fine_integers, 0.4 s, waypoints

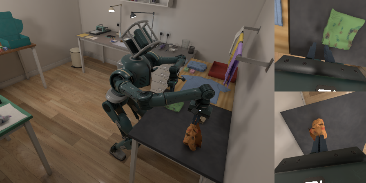R 571 -251 967, 0 1 -100, -100 -1 0, 3. L 313 163 830, 13 0 -99, -1 -100 0, 27. Base. Camera 579 -985 1592, -38 73 -57, 86 50 6
57106,-25103,96716,-22347,22068,101,307,31274,16310,82998,31345,-119,2000,2687,0,0,0

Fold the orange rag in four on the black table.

54837,-22801,101790,-23410,20931,81,503,31270,16309,83008,31343,-118,2006,2687,-14,-11,-2
